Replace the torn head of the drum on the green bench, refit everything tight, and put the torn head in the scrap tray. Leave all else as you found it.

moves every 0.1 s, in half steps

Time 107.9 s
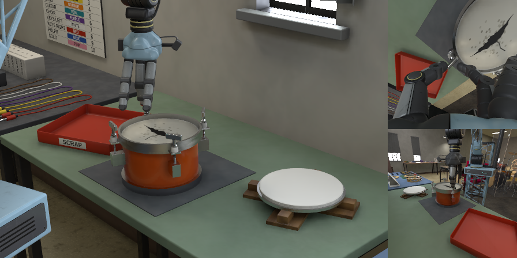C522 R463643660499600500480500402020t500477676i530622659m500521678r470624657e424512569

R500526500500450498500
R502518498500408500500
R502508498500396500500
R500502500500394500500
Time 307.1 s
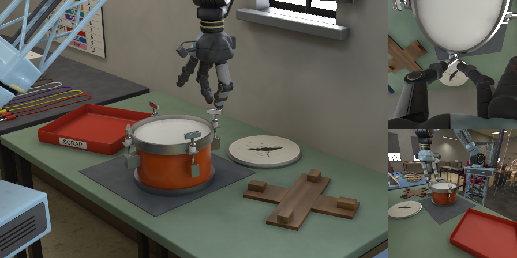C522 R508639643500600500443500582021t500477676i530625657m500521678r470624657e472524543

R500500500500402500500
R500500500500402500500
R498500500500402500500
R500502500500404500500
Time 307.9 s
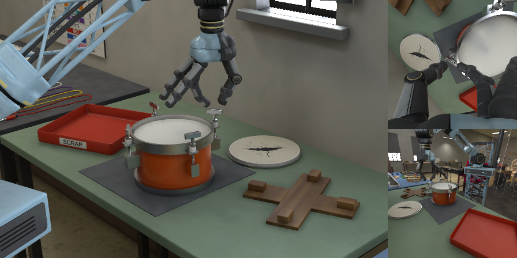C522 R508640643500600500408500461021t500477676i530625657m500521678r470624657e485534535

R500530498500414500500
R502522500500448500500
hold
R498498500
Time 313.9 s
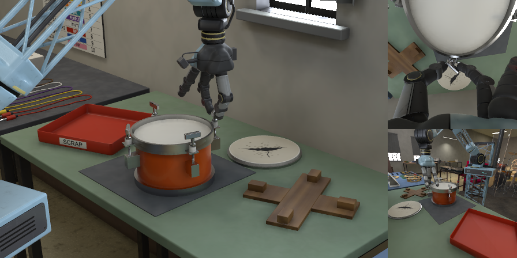C522 R508647643499600500460500592021t500476676i530625657m500521678r470624657e472526546

R498500500500598498500t500502500
R500500500500600500500
R500500500502600500500e473486517
R500500500500600500500
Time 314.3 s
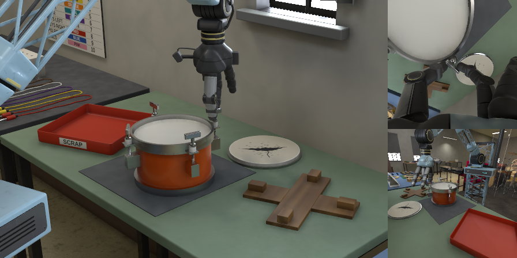C522 R508647643500600500528500596020t500477676i530625657m500521678r470624657e465523550

R500500500500602500500
R500498500500604500500
R500498498500600498500
R500490498500546500500
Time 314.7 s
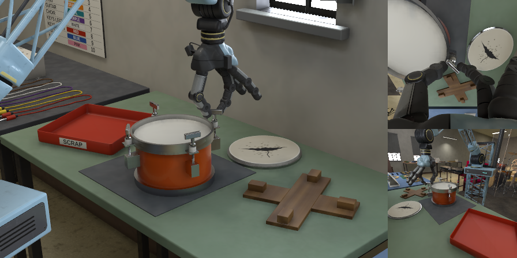C522 R508647643500600500579500561020t500478676i530625657m500521678r470624657e458520555

R500480500500470500500
R502470500500416500500t500499500
R500468500500400500500e528500466
R498472500500398500500e530502466
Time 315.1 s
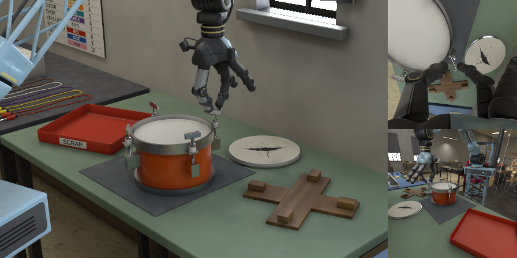C522 R508643643500600500564500577020t500478676i530625657m500521678r470624657e461519552

R502484498500400500500e531508470
R502494500500400500500e532512476
R500500500500398500500
R500500500500398500500
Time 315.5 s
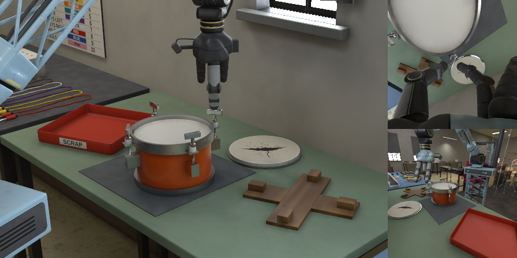C522 R508640643500600500490500600020t500477676i530625657m500521678r470624657e467521546

R500500500500400500500
R498500502498402500500
R500502500498402500500e537524479
R500502500500402500500
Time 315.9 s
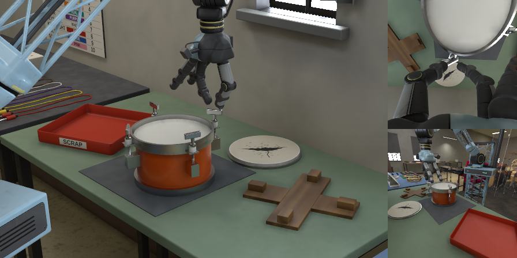C522 R507640643500600500435500576020t500477676i530625657m500521678r470624657e473525542

R502500498500402500500
R500500500500402500500
R500500500500404500500
R500502500498404500500e533530482
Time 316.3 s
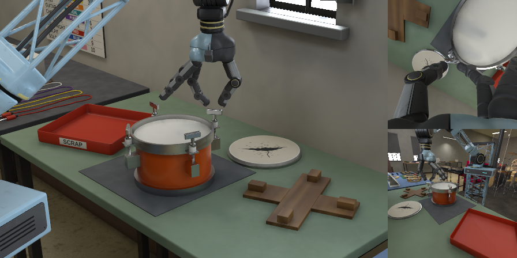C522 R508640643500600500402500517020t500477676i530625657m500521678r470624657e480529538

R500500500498402500500
R498510502500402500500
R500522500500404500500
R500528498500418500500
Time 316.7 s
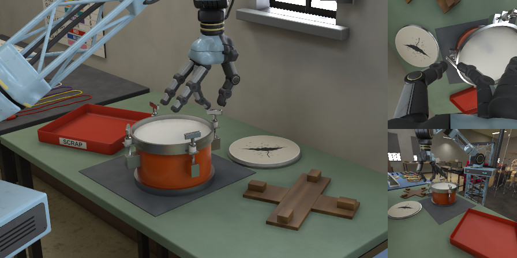C522 R508641643500600500412500452020t500477676i530625657m500521678r470624657e486536535

R500518500500452500500
hold
R498500500500498500500
hold
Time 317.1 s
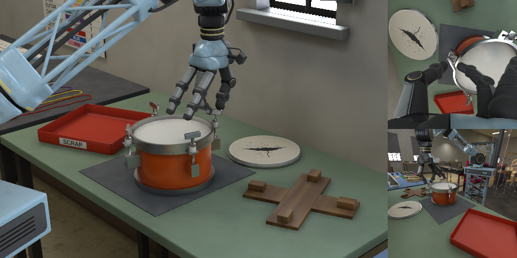C522 R508644643500600500431500428020t500477676i530625657m500521678r470624657e488538535

hold
R500508500500538500500e497498505
R498518500500574500500
R498518500500596500500
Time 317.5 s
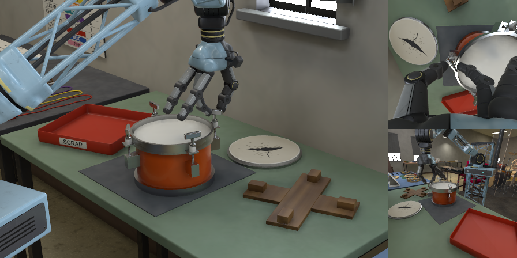C522 R508646643500600500416500446021t500477676i530625657m500521678r470624657e487538536

R500506500500598500500
R500500498500600500500
R502500498500600500500t500501500
R500500500500600500500e472476515
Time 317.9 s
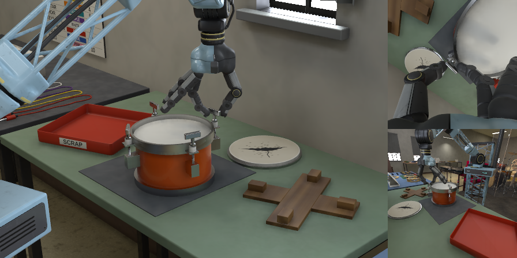C522 R508647643500600500400500504021t500476676i530625657m500521678r470624657e481532540

R500498500500598500500
R500500500500598500500t500502499
R498498500500598500500
R498498500500600500500
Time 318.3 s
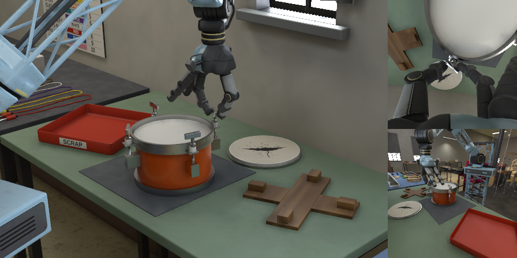C522 R508647643500600500431500573021t500477676i530625657m500521678r470624657e475528544

R498498500500598500500e469480518
R500498500500598498500
R498500498500598498500
R498500500500600500500
